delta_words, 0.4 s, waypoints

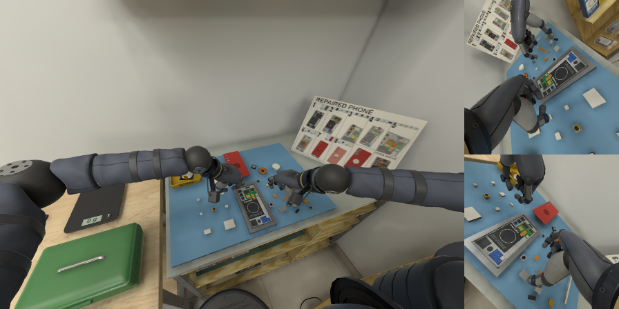R 173 497 320, -1 100 1, -56 -1 83, 48, tips 15 2 124, 15 85 120, 6 44 74, -10 40 66, -22 39 60. L -12 487 332, -12 99 11, -94 -8 -35, 4, tips 17 -33 107, 18 -61 108, 6 -43 74, -10 -41 66, -21 -39 59. Base. Camera 1458, 0 68 73, 100 0 0

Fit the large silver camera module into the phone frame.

R left 18 down 34 near 2 tipaway 2 cw 19 tipleft 1 close 25t501519482i502482488m500500501r500500500l500500500 L left 85 up 3 near 24 tipnear 6 cw 2 tipright 6 open 1t500500500i500501500m500500500r500500500l499499500 B500500500
